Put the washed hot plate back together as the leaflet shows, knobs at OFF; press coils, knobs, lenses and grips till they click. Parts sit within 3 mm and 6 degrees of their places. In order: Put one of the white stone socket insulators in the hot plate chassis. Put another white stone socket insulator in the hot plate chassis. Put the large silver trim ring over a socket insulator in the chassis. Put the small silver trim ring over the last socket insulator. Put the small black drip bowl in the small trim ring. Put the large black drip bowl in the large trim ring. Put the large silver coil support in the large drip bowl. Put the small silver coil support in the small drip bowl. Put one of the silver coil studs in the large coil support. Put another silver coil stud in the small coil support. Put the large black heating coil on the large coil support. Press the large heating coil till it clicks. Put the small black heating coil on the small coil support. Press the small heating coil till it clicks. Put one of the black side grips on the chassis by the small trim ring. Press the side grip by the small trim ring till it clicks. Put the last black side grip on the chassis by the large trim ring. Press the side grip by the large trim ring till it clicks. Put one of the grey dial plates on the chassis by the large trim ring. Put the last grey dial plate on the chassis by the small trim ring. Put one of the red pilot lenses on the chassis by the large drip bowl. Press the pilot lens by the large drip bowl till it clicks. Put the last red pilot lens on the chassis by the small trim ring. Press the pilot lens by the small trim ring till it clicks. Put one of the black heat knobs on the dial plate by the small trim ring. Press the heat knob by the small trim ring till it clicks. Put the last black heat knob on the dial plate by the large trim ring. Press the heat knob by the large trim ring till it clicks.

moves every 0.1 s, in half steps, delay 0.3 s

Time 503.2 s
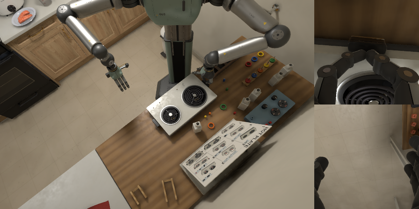C565 R399754405500600500552500414115t500433645i523566647m500566647r477566647e353658456 L542778410499600500562501422000t500507644i523397628m500493645r477397628e608673400

L500528503t500498499m500506498
L499534504t500497499m500508497
L500534503m500511497
L500534503t500495502m500513497
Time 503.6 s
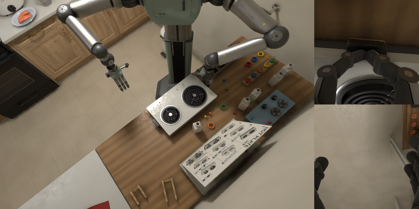C565 R399754405500600500552500414115t500433645i523566647m500566647r477566647e353657456 L542781409499600500562500422000t500507643i523397628m500492645r477397628e608674400

Lt500494503m500514497
Lm500513498
L499532504t500494503m500514497
L499522504
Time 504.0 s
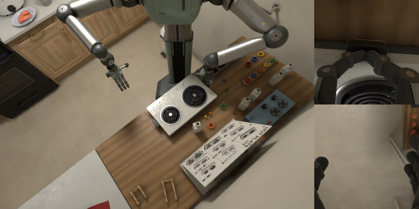C565 R399755406500600500552500414115t500433645i523566647m500566647r477566647e353658455 L542781409500600499562500422000t500507642i523397628m500494644r477397628e607674400

L499510504m500502498
L499502504509500507500
L499498504514500511500
L499498504
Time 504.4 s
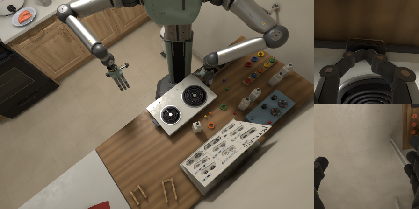C565 R399755406500600500552500414115t500433645i523566647m500566647r477566647e353658455 L542781409500600499562499422000t500505645i523397628m500494647r477397628e607674400

L501498506t500496500
hold
L500498503
Lt500507499m500489500
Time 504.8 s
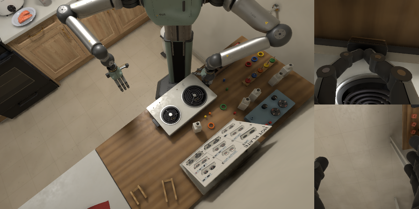C565 R400754405500600500552500414115t500433645i523566647m500566647r477566647e353658456 L542780409495600506562507422000t500503647i523397628m500489647r477397628e611673402

Lt500515497m500486500
Lt500517499m500485501
Lt500522500m500483501
Lt500526500m500483500
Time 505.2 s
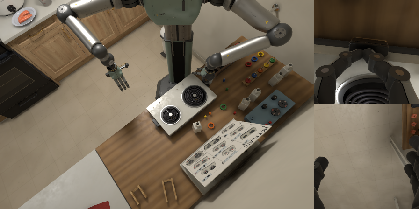C565 R399754405500600500552500414115t500433645i523566647m500566647r477566647e353658456 L542780410495600506562508422000t500503647i523397628m500487647r477397628e611673403

Lt500527499m500483499
hold
Lt500516498
Lt500507499
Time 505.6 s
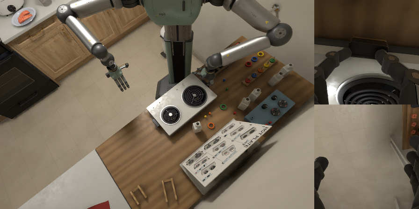C565 R400754405500600500552500414115t500433645i523566647m500566647r477566647e353658456 L542780410495600506562508422048t500530646i523397628m500464648r477397628e611673403

Lt500503500
hold
Lt500499500
hold
